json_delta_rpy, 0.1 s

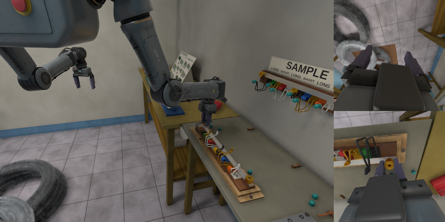R 358 -531 888, 0 0 -100, 88 47 0, 27. L 505 238 1001, 0 0 -100, 0 -100 0, 94. Base. Camera -493 -440 1387, 88 13 -46, 15 -99 0

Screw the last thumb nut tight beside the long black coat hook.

{"right": {"position": {"x": 0.0, "y": 0.0, "z": -4.0}, "grip": 0.00}}
